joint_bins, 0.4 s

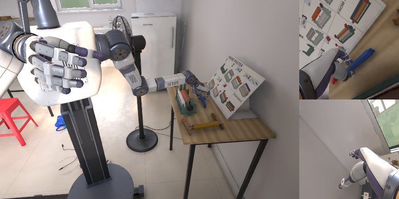R joints 70 13 -50 133 13 -90 125, 473 84 581, 42 88 -22, 91 -38 19, 96, tips 15 -12 123, 21 106 124, 4 106 125, -13 107 122, -28 104 102. L joints -26 19 85 77 23 -49 -20, -26 803 29, -25 19 -95, -40 -91 -8, 25, tips 15 -27 124, 24 -67 126, 7 -67 126, -10 -40 66, -21 -40 59. Torso joints 751. Camera 798 62 685, -78 32 -53, 40 92 -3

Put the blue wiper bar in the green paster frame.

128 128 128 128 128 128 128 255 128 128 128 128 128 128 128 128 128 128 128 128 128 128 128 128 128 128 128 128 128 128 37 128 124 128 128 134 128 128 133 128 128 128 128 128 128 128 128
